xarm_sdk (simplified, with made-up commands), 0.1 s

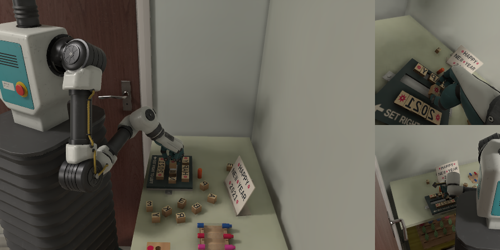R 235 -354 883, 0 0 -100, 44 -90 0, 12, tips 15 28 124, 16 65 125, 7 45 63, -11 42 56, -22 42 51. Base. Camera -671 -852 1583, 80 39 -46, 45 -89 2
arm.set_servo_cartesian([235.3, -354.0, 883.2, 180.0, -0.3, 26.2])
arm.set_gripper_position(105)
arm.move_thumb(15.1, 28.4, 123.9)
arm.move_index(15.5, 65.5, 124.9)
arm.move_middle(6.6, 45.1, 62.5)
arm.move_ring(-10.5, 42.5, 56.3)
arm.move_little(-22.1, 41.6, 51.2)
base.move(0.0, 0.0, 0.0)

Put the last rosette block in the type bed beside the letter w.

arm.set_servo_cartesian([236.2, -353.9, 878.1, 180.0, -0.3, 25.7])
arm.set_gripper_position(0)
arm.move_thumb(17.1, 42.4, 120.9)
arm.move_index(17.3, 52.6, 121.0)
arm.move_middle(6.6, 45.2, 62.6)
arm.move_ring(-10.7, 42.7, 56.1)
arm.move_little(-21.7, 41.6, 51.3)
base.move(0.1, 0.1, 0.0)
